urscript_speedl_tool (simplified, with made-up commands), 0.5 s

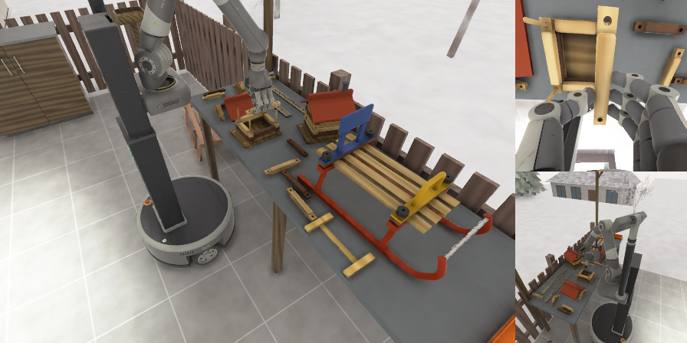R -6 671 1126, 1 100 -4, 52 -4 -85, 17, tips 0 -20 174, 30 21 177, 0 21 177, -30 21 177. Base. Camera 867, -1 69 72, 100 2 0

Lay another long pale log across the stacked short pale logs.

speedl(in_tool([0.002, -0.003, 0.079, 0.00, 0.01, -0.02]), a=5)
rq_move(251)
set_thumb([0.000, -0.001, 0.002])
set_index([0.000, -0.003, -0.002])
set_middle([0.000, -0.003, -0.002])
set_ring([0.000, 0.000, 0.000])
set_base([0.000, 0.000, 0.000])
